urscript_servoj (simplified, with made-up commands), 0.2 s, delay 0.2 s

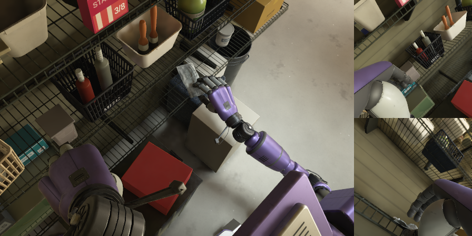R joints 29 29 -14 108 -37 -23 64, 982 -423 643, 88 -1 -47, 47 -1 88, 38, tips 26 50 218, 37 113 219, 7 114 219, -22 113 213, -49 117 191. L joints 152 41 -72 97 98 -112 59, 642 279 1238, 0 0 -100, -100 0 0, 168, tips 26 19 216, 37 -182 218, 7 -183 219, -22 -184 213, -49 -181 180. Torso joints 132. Camera 409 283 1994, 33 -33 -88, -60 -79 7
right: servoj([0.5079, 0.5138, -0.2445, 1.8768, -0.6405, -0.4086, 1.1202])
right: rq_move(198)
right: set_thumb([0.026, 0.050, 0.218])
right: set_index([0.037, 0.113, 0.219])
right: set_middle([0.007, 0.114, 0.219])
right: set_ring([-0.022, 0.113, 0.213])
right: set_little([-0.049, 0.117, 0.191])
left: servoj([2.6575, 0.7071, -1.2560, 1.6940, 1.7130, -1.9467, 1.0276])
left: rq_move(0)
left: set_thumb([0.026, 0.019, 0.216])
left: set_index([0.037, -0.182, 0.218])
left: set_middle([0.007, -0.183, 0.219])
left: set_ring([-0.022, -0.184, 0.213])
left: set_little([-0.049, -0.181, 0.180])
set_torso([0.132])

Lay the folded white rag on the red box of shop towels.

right: servoj([0.4931, 0.5046, -0.2344, 1.8770, -0.6536, -0.3976, 1.1224])
right: rq_move(218)
right: set_thumb([0.026, 0.057, 0.218])
right: set_index([0.037, 0.105, 0.219])
right: set_middle([0.007, 0.108, 0.219])
right: set_ring([-0.022, 0.104, 0.213])
right: set_little([-0.048, 0.107, 0.191])
